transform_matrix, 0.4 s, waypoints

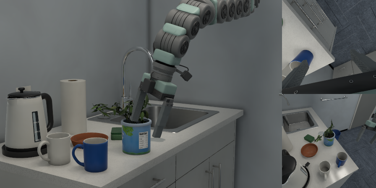R 798 173 1081, 21 -22 -95, 9 98 -20, 110. Base. Camera 1518 1063 1360, -61 -77 -16, -78 62 0
matrix: -0.974 0.092 0.205 0.798 0.046 0.975 -0.217 0.173 -0.220 -0.202 -0.954 1.081; gripper: 0.110
base: 0.000 0.000 0.000

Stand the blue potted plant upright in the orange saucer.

matrix: -0.918 -0.247 0.311 0.796 -0.353 0.867 -0.352 0.174 -0.182 -0.432 -0.883 1.070
